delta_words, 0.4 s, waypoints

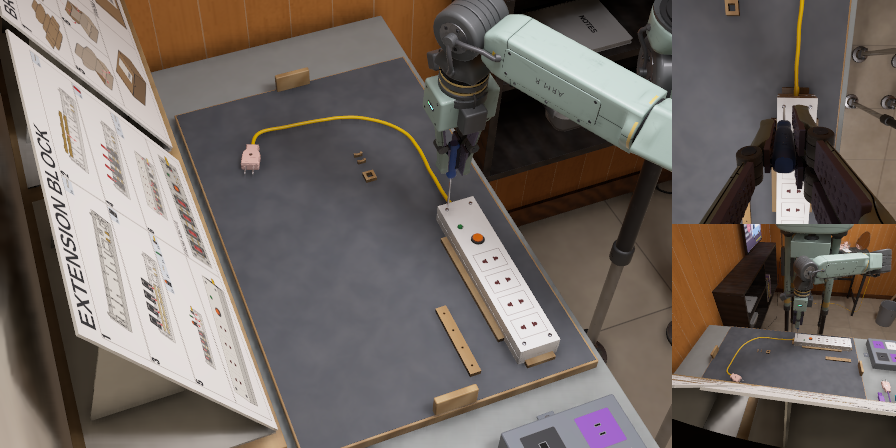R 140 965 939, -2 100 6, 94 0 35, 14. Base. Camera 1124, -2 76 65, 100 2 0

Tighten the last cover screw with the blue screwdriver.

R right 0 ccw 55 close 8
